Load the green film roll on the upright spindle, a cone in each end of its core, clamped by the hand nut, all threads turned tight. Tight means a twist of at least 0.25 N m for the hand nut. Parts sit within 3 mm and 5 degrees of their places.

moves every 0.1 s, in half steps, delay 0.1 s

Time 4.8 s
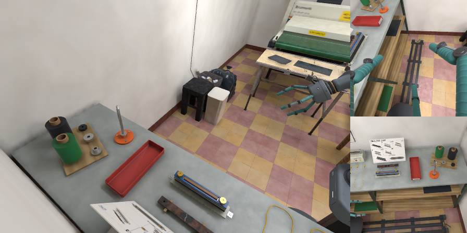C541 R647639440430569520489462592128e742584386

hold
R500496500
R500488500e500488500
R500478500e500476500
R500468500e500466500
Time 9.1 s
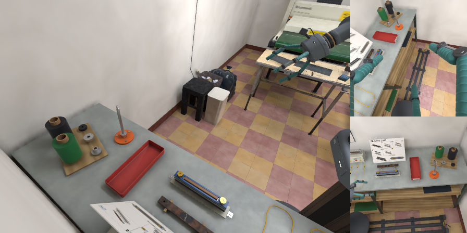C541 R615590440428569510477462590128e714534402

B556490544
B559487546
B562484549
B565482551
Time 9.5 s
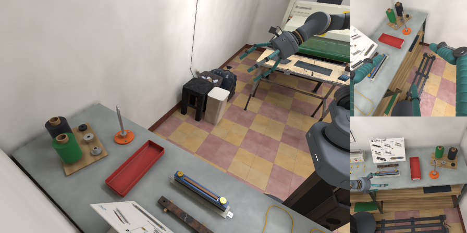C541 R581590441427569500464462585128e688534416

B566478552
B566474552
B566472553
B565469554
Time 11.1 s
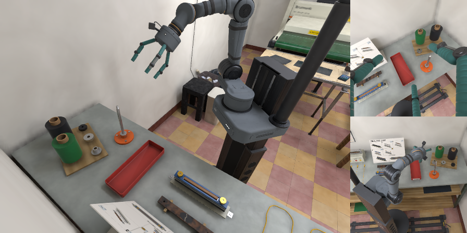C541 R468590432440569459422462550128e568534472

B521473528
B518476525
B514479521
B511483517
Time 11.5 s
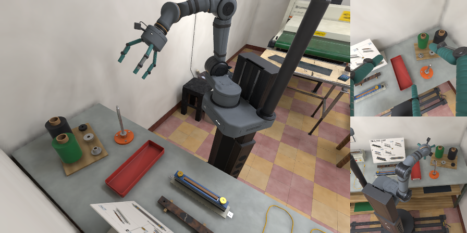C541 R456590429444569453418462542128e552534479

B508488512
B505492508
B502496504
hold
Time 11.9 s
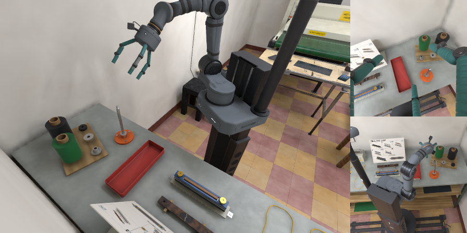C541 R450590428447569450416462538128e545534482

hold
hold
hold
hold
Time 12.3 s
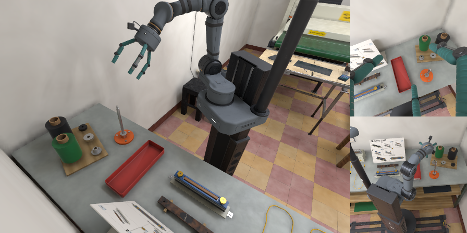C541 R450590428447569450416462538128e545534482

hold
hold
hold
R492512498509492505460
R485526493519482511460
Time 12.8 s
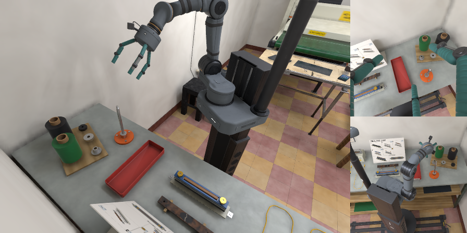C541 R450590428447569450416462538128e545534482

R476540490530472516460
R471552487539464521460
R466558487542458523460
R466560487545456522460
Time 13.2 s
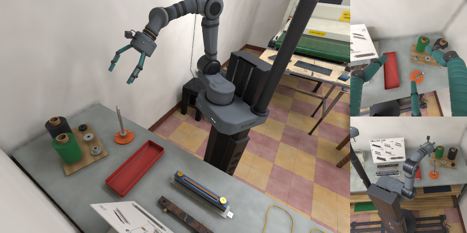C541 R445598426448573455416447511106e538535479

R464560486545454522500
R463560485543454521500
R464562486544452520500
R466562487545452518500
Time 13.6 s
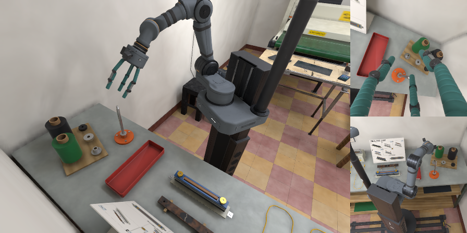C541 R437611423451578462431438463069e525537473

R464560486544450517500
R464560486542450516500
R463560487543450514500
R465562488541448513500
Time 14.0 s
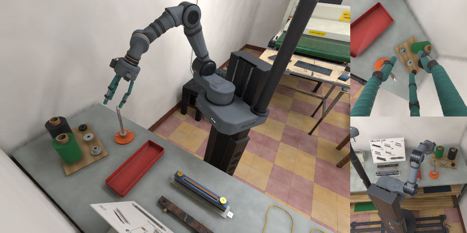C541 R429625419453583471461451422066e512541465

R464562486540446510500
R466560487540446510500
R466560487539446509500
R464560486540446508500e449540460
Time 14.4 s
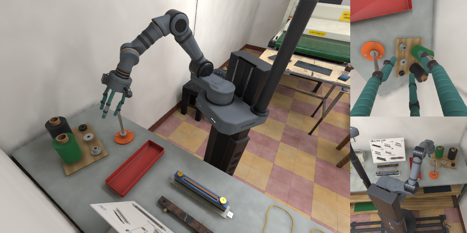C541 R421639416457588479502478403066e499548456

R464560486541446506500e449546457
R464560486539444505500
R464560486536444503500
R466562487537444501500
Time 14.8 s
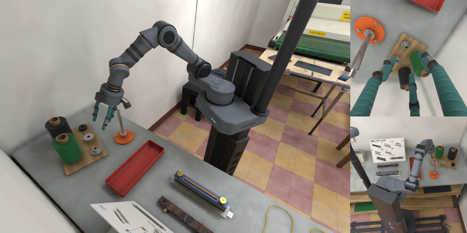C541 R414650414460591487539504408066e487557447

R466560487537442501500
R466556487535442500500
R475544492534442497500
R483536494533444496500
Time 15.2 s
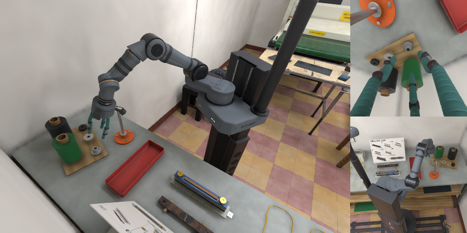C541 R406665410465593497578528443066e476567437

R483552494525458497500
R482572491515472498500
R485568493510482499500
R492548498507488500500
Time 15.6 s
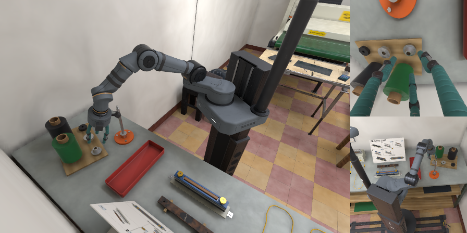C541 R402677409468595504592532478066e469576430

R500524500504494500500
hold
hold
hold
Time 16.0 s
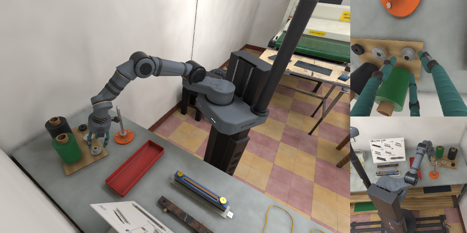C541 R401684408468595505593532485066e467581428

R495516501500500500485
R492534502
R492544502
R490544501
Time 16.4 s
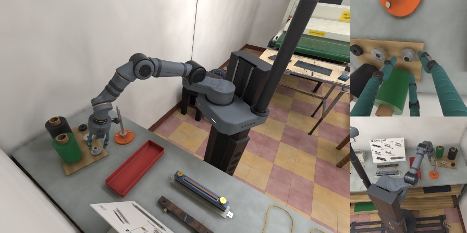C541 R400688409468595506593532485062e465584427

R495540501
R497534501
R500530500
R500526500
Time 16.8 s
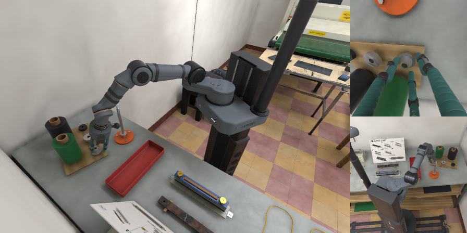C541 R399697409468595506593532485051e463590426

R500516500e502518504
hold
hold
hold
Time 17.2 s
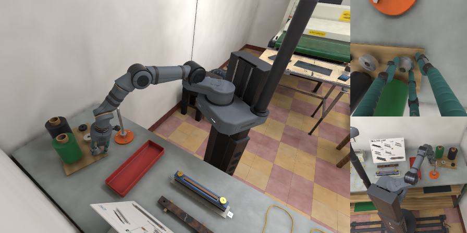C541 R399700409468595506593532485051e463594426

hold
R500500500500500500460
R500500500500500500460
R500500500500500500460
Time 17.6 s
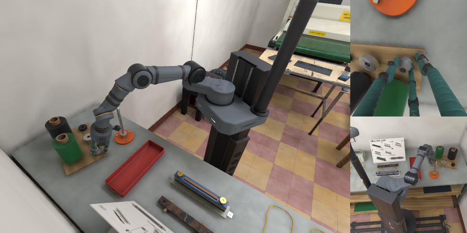C541 R399700409468595506593532485047e463594426

R500500500500500500460
R500500500500500500460
R500500500500500500460
R500500500500500500460
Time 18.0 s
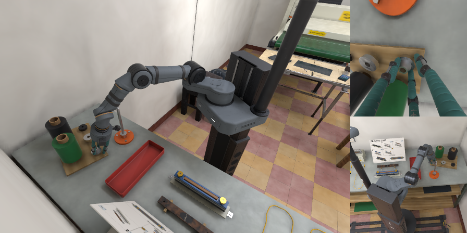C541 R399700409468595505593532485042e463594426

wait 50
R500480500
R500458500
R500438500500502500500
R503428502500506500500
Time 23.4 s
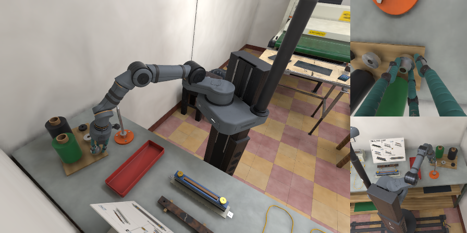C541 R399696409468595505593533485042e464590427

R506412506500510500500
R510400511501512498500
R517394518499512497500
R525396524501514498500
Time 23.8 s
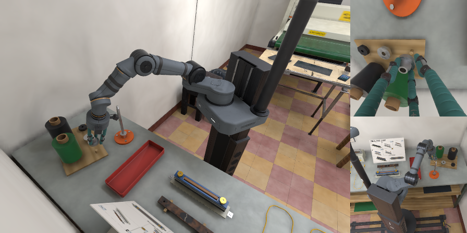C541 R400680410468594507592533480042e468577429

R533400531501518498500
R539404535501524498500
R546410544501528498500
R552418550501530498500
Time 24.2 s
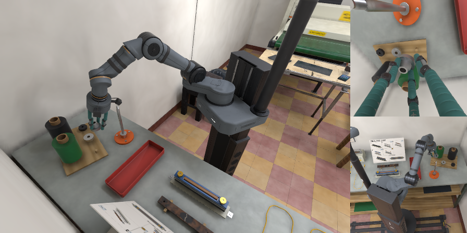C541 R407655416470595511589532466042e476561434

R557426553501530498500
R559436554503530499500
R549454543503524499500
R534470532503516499500e525484520
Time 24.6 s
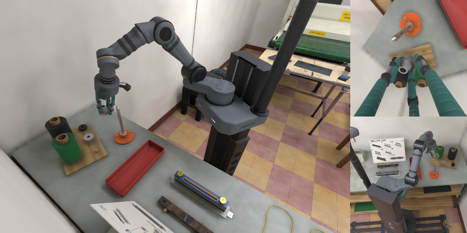C541 R419638428473595517579532448042e488550442

R517486518e513494513
Re502500504
R500500500500502500500
hold
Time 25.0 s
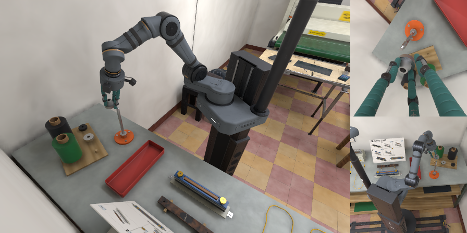C541 R424634432474595520575532443042e491547445

hold
hold
hold
hold
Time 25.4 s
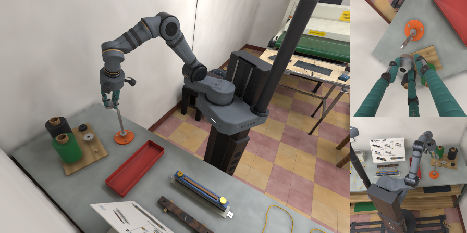C541 R424635432474595520575533442042e491547445

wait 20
R512504514
R523510528
R526514530
R523516528
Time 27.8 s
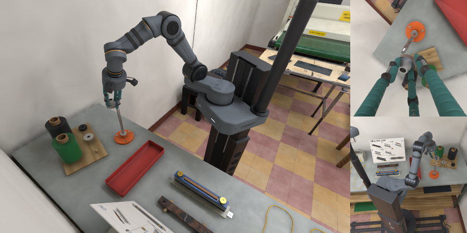C541 R425635434474594520575533442042e493546447

R514522515
R506528506
R502530501
R500526500
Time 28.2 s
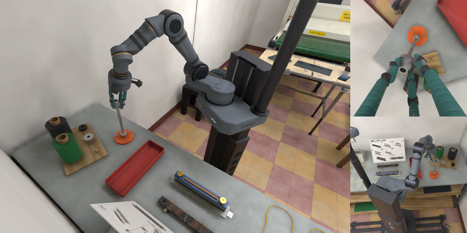C541 R429641439474595520575533442042e495546449

R500526500
R502530501
R501534498
R500542500
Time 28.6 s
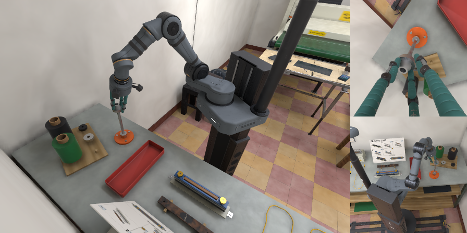C541 R429647439474595520575533442042e493548448

R500556500
R501570498
R501576498
R500576500
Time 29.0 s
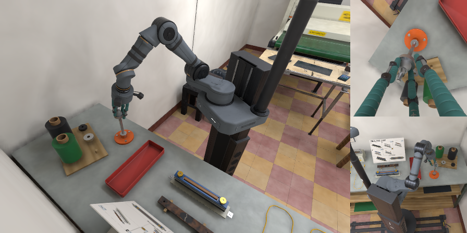C541 R429660439474595520575533442042e488553446

R500576500e477546491
R501578498e478550489
R501576498e480552490
R503572499
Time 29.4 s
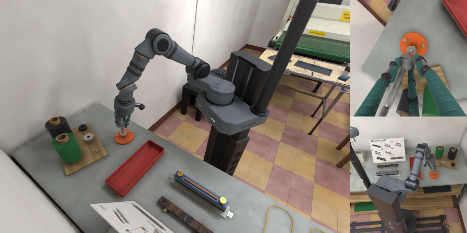C541 R429675439474594521575533442042e482564443

R502558501
R500544500
R501532498498500499500
R501524498
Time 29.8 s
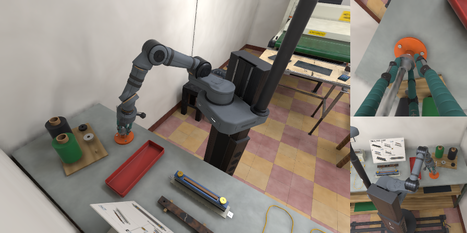C541 R429690439474594520575533442042e479574441

R502512501
R502504501500500500514
hold
hold
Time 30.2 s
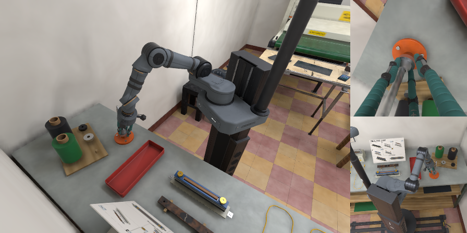C541 R429693439474594520574533442043e478576441

hold
hold
hold
hold
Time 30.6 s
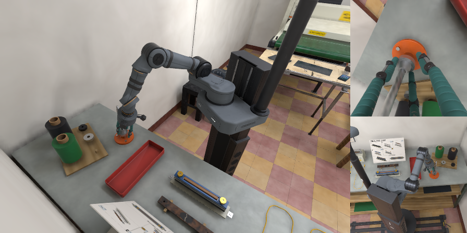C541 R430694439474595520574533442056e478576441

R502476497
R506450494500500500540
R508424495500500500540
R505406496500500500540
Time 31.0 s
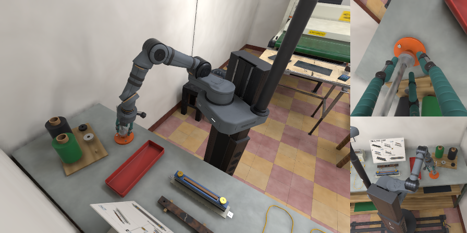C541 R430686438474595520575533442061e480572441

R502398497501500498540
R500396500501500498540
R499394502502498501540
R497394498502494504538
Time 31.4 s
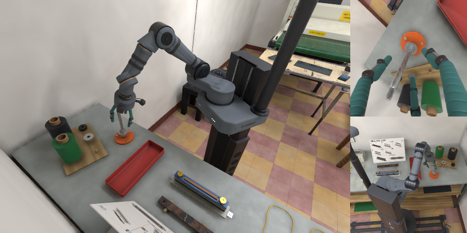C541 R431664438474595519575533442094e487556445

R487398487503492507500e540466515
R471408475504490509500e527478502
R454440463506486513500
R441474451508482519500
